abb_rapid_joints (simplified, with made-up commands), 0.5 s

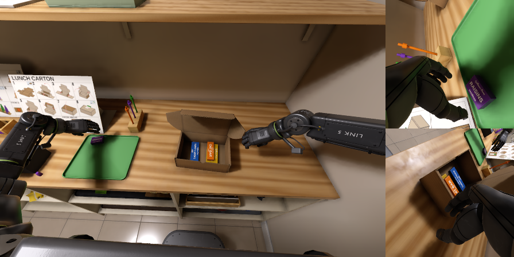R joints 101 63 -125 110 -76 37 117, 468 -230 132, 27 -14 -95, -3 99 -15, 32, tips 12 17 104, 18 62 106, 4 62 106, -10 62 102, -23 64 92. L joints 31 57 -19 50 -80 69 66, 533 533 84, 41 14 -90, -32 95 1, 60, tips 13 -3 105, 17 -76 106, 3 -76 106, -11 -76 102, -23 -77 91. Torso joints 847. Base. Head 3 50. Camera 131 5 633, 64 3 -77, 5 -100 0
T_ROB_R: MoveAbsJ [101.4,63.0,-124.6,110.5,-75.8,36.9,117.2], v10, fine, tool0;
T_ROB_R: g_MoveTo 32.1;
T_ROB_R: Set_thumb [12.3,16.9,104.5];
T_ROB_R: Set_index [17.9,61.6,105.5];
T_ROB_R: Set_middle [3.9,61.5,105.5];
T_ROB_R: Set_ring [-10.4,62.3,102.2];
T_ROB_R: Set_little [-22.9,63.6,91.8];
T_ROB_L: MoveAbsJ [31.4,57.1,-18.6,50.3,-79.7,69.2,65.7], v10, fine, tool0;
T_ROB_L: g_MoveTo 59.9;
T_ROB_L: Set_thumb [12.7,-3.4,105.0];
T_ROB_L: Set_index [17.4,-75.8,105.7];
T_ROB_L: Set_middle [3.5,-75.9,105.6];
T_ROB_L: Set_ring [-10.6,-76.0,101.9];
T_ROB_L: Set_little [-23.2,-77.3,90.8];
Set_torso [847.0];
Set_base [0.0,0.0,0.0];
Set_head [3.1,50.0];

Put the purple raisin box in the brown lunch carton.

T_ROB_R: g_MoveTo 32.0;
T_ROB_R: Set_thumb [12.5,17.4,104.5];
T_ROB_R: Set_index [18.0,62.1,105.6];
T_ROB_R: Set_ring [-10.4,61.6,102.2];
T_ROB_R: Set_little [-23.0,63.2,91.8];
T_ROB_L: MoveAbsJ [34.4,51.8,-20.0,39.4,-80.0,69.4,55.7], v100, fine, tool0;
T_ROB_L: g_MoveTo 80.4;
T_ROB_L: Set_thumb [12.7,7.6,103.9];
T_ROB_L: Set_index [17.5,-86.2,104.7];
T_ROB_L: Set_middle [3.5,-86.5,105.4];
T_ROB_L: Set_ring [-10.6,-87.0,101.9];
T_ROB_L: Set_little [-23.3,-85.7,86.9];
Set_base [0.0,0.1,0.0];
